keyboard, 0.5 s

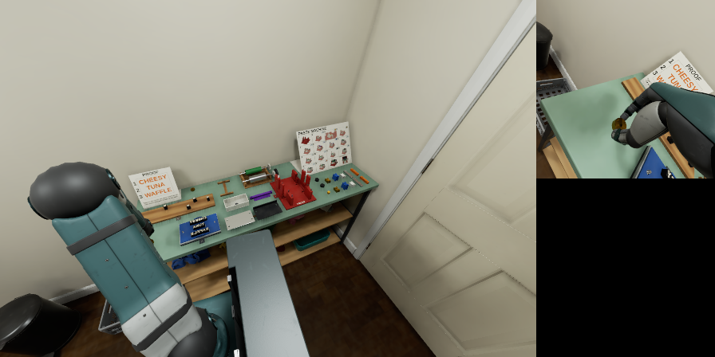R -519 722 406, 0 100 0, -69 -1 73, 11, tips 15 28 124, 15 64 125, 6 45 65. Base. Head -105 41. Camera 797, 0 66 75, 100 0 0

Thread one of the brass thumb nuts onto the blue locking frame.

> d77 f1 w74 e12 x11
